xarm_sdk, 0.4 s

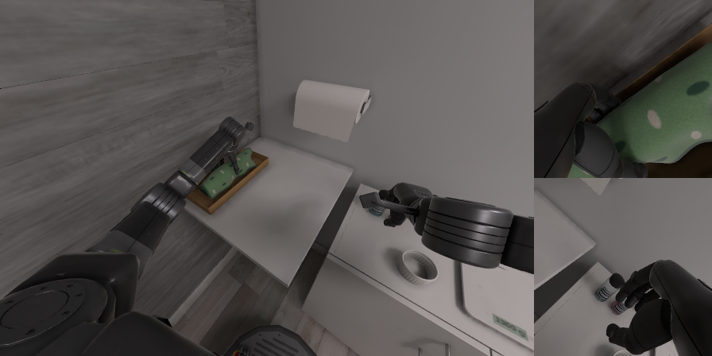R 448 -144 1023, 25 -2 -97, 97 -7 25, 30, tips 15 24 124, 21 69 125, 4 69 125, -13 70 122, -27 72 109. L 574 407 903, -4 -14 -99, -24 -96 14, 67, tips 16 -3 125, 21 -85 125, 4 -85 125, -13 -84 122, -28 -81 109. Base. Head 22 40. Camera 92 33 1389, 68 28 -68, 37 -93 -2
right.set_servo_cartesian([447.5, -144.1, 1023.0, 165.4, 0.3, 86.1])
right.set_gripper_position(266)
right.move_thumb(15.3, 24.3, 124.3)
right.move_index(20.8, 69.4, 125.3)
right.move_middle(4.0, 69.5, 124.8)
right.move_ring(-12.6, 70.0, 121.9)
right.move_little(-27.5, 71.6, 108.9)
left.set_servo_cartesian([573.9, 406.7, 903.1, 171.9, 0.1, -14.0])
left.set_gripper_position(591)
left.move_thumb(16.1, -3.2, 124.6)
left.move_index(20.6, -85.0, 125.1)
left.move_middle(4.0, -85.0, 125.1)
left.move_ring(-12.7, -84.5, 121.6)
left.move_little(-27.9, -81.2, 108.7)
base.move(0.0, 0.0, 0.0)
head.move(21.8, 40.3)

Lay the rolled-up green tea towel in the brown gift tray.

right.set_servo_cartesian([447.0, -144.5, 1023.2, 165.4, 0.2, 86.1])
right.move_index(20.8, 69.6, 125.0)
right.move_middle(4.2, 68.9, 124.6)
right.move_ring(-12.3, 69.9, 121.9)
right.move_little(-27.6, 71.4, 109.3)
left.set_servo_cartesian([571.6, 401.6, 893.7, 171.9, 0.2, -13.5])
left.set_gripper_position(463)
left.move_thumb(15.9, -25.0, 123.6)
left.move_index(20.4, -72.7, 124.2)
left.move_middle(4.3, -80.0, 124.8)
left.move_ring(-12.5, -81.5, 121.4)
left.move_little(-27.9, -81.2, 108.8)
base.move(0.0, 0.2, 0.0)
head.move(21.6, 40.3)
